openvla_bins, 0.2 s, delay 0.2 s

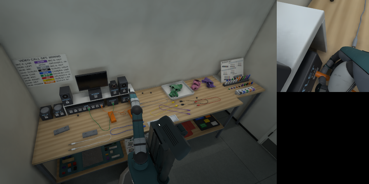R -118 106 1776, -67 29 68, 74 25 62, 0, tips 16 35 106, 19 56 108, 7 45 62. Base. Camera 1282, 3 -75 -66

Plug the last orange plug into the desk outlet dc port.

128 128 128 128 128 128 12 126 121 130 127 135 129 128 128 128 128 128 128
